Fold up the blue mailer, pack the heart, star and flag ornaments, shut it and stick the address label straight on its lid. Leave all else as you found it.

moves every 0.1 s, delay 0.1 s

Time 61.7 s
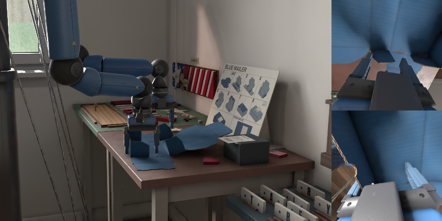C510 R480606623499600500598501517094e430526565 L495593667503600500401503484074e416524666

L470498493
L471503493
L473508493
L482511495
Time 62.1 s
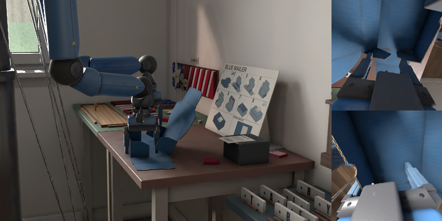C510 R480606623499600500598501517094e430526566 L484590664503600500401503484073e405526666

L491513497499500504495
L496514499
L497516499
hold
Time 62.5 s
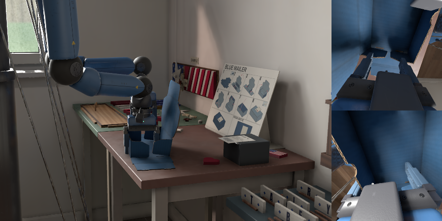C510 R480606623499600500598501517094e431526566 L480591663503600500401503483071e400526666

hold
hold
hold
hold
R498505499 L501513500499501503497
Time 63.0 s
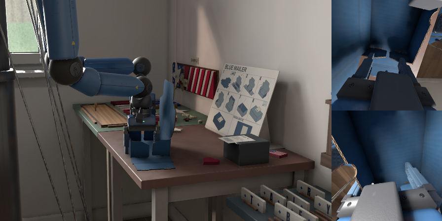C510 R480606623499600500598501517094e431526566 L480591662503600500401503483066e400526666

R499495499
R499477498 L501512500500500503500
R502459496500501503460 L499512500
R504456489500504501460
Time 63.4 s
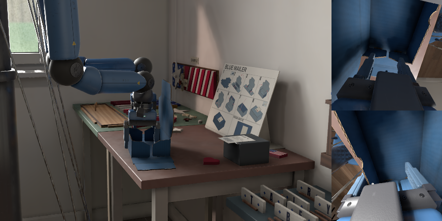C510 R480599623495600499599505516094e430527565 L480591662502600500401502484062e400527666

R506461483499509500460
R510476478499514500460 L498512500
R512492474500518499460
R513499473500519498460
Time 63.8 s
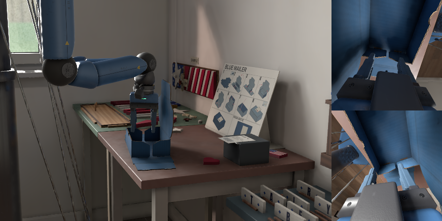C510 R482585614496600500600504500051e426526562 L480592662501600500401501484062e400526666

R512501474499519498460
R511502476499519498470
R510504477499520499500
R510506479499520499500
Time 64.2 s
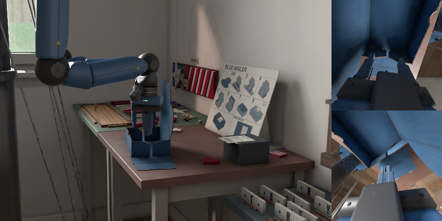C510 R487585603499600501596501471000e422526559 L480591662501600500401501484062e400526666

R508508481499519500500
R507509482500519500500
R507510482500519500500
R506510482499519500500
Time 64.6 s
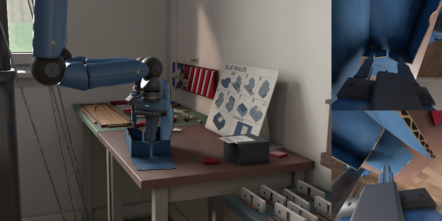C510 R490588594500600501583501444000e419526559 L480592662501600500401501484062e400526666

R507510483499519500500
R507510483500519500500
R506510483500519500500
R506510483499519500500
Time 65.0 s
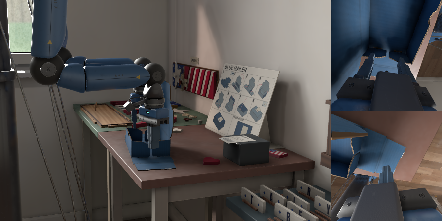C510 R492592586500600501563501423000e418526560 L480592662501600500401501484062e400526666

R507510483499519500500
R507510483500519500500
R506511483500519500500
R506514484500519500500
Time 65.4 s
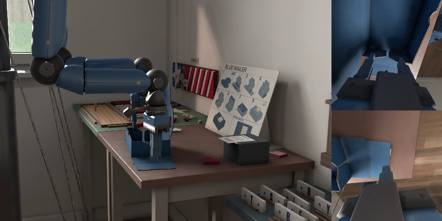C510 R494596578500600501538501408000e418526562 L480592662501600500401501484062e400526666

R505517487499516500500
R503519494499510500500
R501517501
R501510503
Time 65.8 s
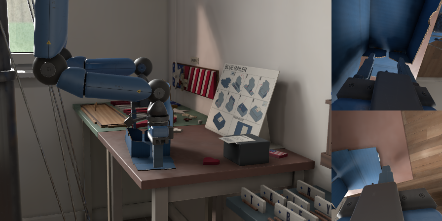C510 R495604574500600500519500402000e419526563 L480592662501600500401501484062e400526666

hold
hold
R502504501
R501507502500501500500
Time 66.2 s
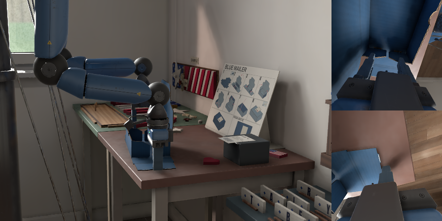C510 R495605574500600500519500402000e420526563 L480592662501600500401501484062e400526666

R500505506
R499501510
R500499509
R501497506502500501500
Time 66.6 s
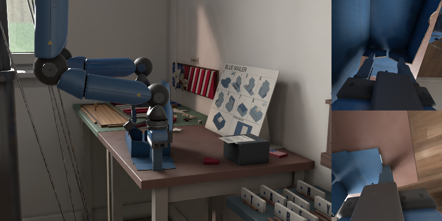C510 R495607576500600499518499402000e420526562 L480591663501600501401501484062e400526666

R501495506508500502500
R500494507514500503500
R500492507517500504500
R500490508519500504500
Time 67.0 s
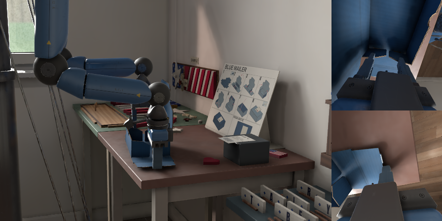C510 R495604577498599512518512402000e419526563 L480592662501600501401501483062e400526666

R500490509519500503500
R500491511519499503500
R499495514516499503500
R498498515511500502500
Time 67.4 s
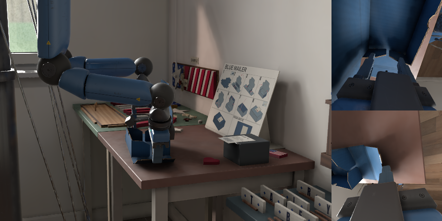C510 R495600579493592538517538409000e422526565 L480591663501600501401501483062e400526666

R498500511506500502500
hold
R500502505
hold
R500500505501500500500
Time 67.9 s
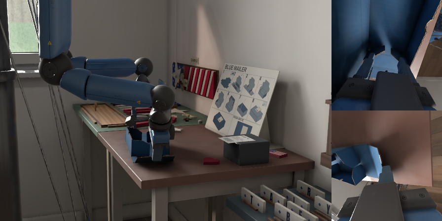C510 R494599582492589544516545412000e423526565 L480592663501600501401501483063e401526666

R499492512498502496500
R498482520495503492540
R499475526493504488540
R501472529491505486540
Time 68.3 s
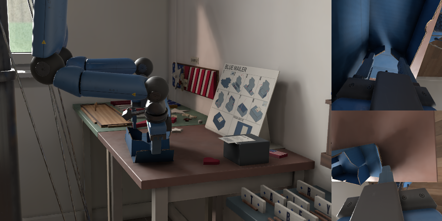C510 R494593587501592539517538409000e417526565 L480592663501600501401501483063e401526666

R502474530490504485540
R502479530490503484531
R501485531491503484500
R501491532491503483500
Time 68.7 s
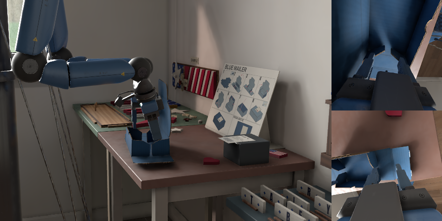C510 R494583600525594524518519404050e406523556 L480592663501600500401501483063e401526666

R501498532492502483500
R501505531493501483500
R502514528495501482500
R503523524497500482500
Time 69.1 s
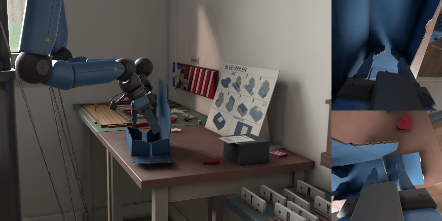C510 R494583613550586511518503402050e412523546 L480592663501600500401501483063e401526666

R507531516497500485500
R510535508496500490500
R508527500495499494500
R505517494495499497460
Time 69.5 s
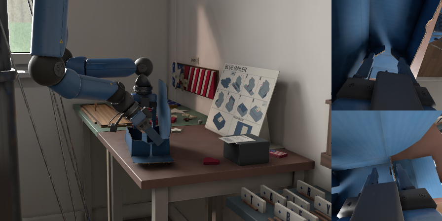C510 R496596619566575507518493402050e420525549 L480592663501600500401501483063e401526666

R503510492497500499460
R502506493498501500460
R501504495499500501460
R502502497499500501470
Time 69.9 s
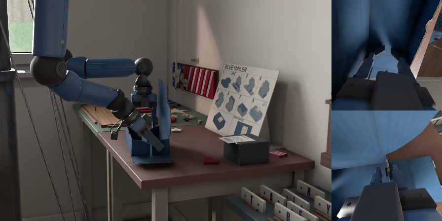C510 R497600616568574504518488402023e421525550 L480592663501600500401501483063e401526666

hold
R501502500
hold
hold
R501504500500499495507
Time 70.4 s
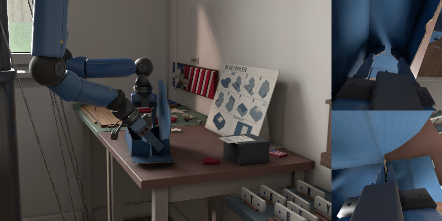C510 R497600615567574504517490402008e421525550 L480592663501600501401501483063e401526666

R501506500501498491500
R501510499501498490500
R500513499500498493518
R499515498500499498500
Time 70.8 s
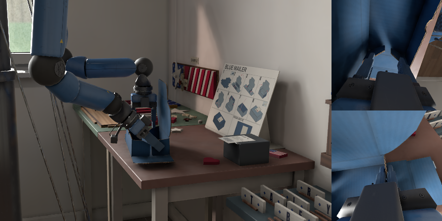C510 R498600616574567507517491402009e421525549 L480592663501600501401501483063e401526666

R502508500
hold
hold
L497511503
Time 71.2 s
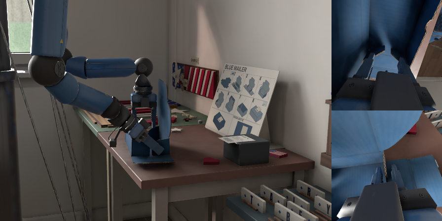C510 R497602615574567508519492402026e421525549 L480592663501600501401501483063e401526666

R503507499 L497511507
L497512510
R502506498499501497506 L498512512
R500499498500501499500 L497513510
